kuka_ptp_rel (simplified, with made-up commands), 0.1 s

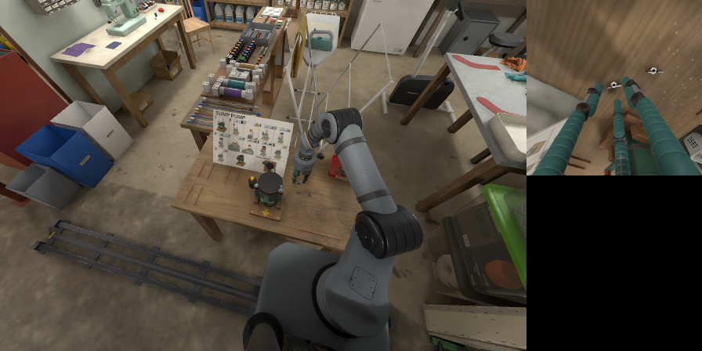R joints 20 -48 71 83 -8 31 -145, 575 138 46, -1 0 -100, -26 -96 1, 44. Torso joints 915. Base. Head 15 57. Camera 7 186 915, 52 14 -84, 25 -97 0

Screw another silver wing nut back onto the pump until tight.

PTP_REL {A1 0.00, A2 0.13, A3 0.64, A4 -0.24, A5 0.14, A6 -0.46, A7 0.44}
